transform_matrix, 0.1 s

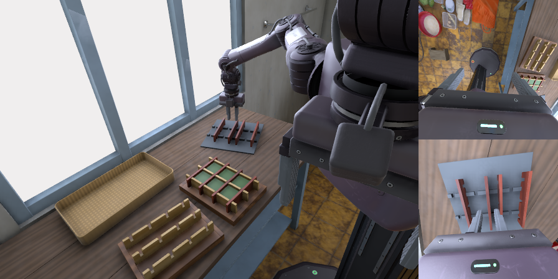R 97 -720 103, 0 1 -100, -80 61 1, 27. L 299 152 486, 0 0 -100, 53 -85 0, 110. Base. Camera 461 280 714, -19 -80 -57, -95 29 -9
right matrix: -0.605 -0.796 -0.001 0.097 -0.796 0.605 0.007 -0.720 -0.005 0.005 -1.000 0.103; gripper: 0.027
left matrix: 0.845 0.534 0.002 0.299 0.534 -0.845 0.003 0.152 0.004 -0.002 -1.000 0.486; gripper: 0.110
base: 0.000 0.000 0.000

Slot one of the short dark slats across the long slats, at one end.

right matrix: -0.596 -0.803 -0.002 0.082 -0.803 0.596 -0.001 -0.736 0.002 0.001 -1.000 0.094
left matrix: 0.845 0.534 0.002 0.299 0.534 -0.845 0.003 0.153 0.003 -0.002 -1.000 0.486
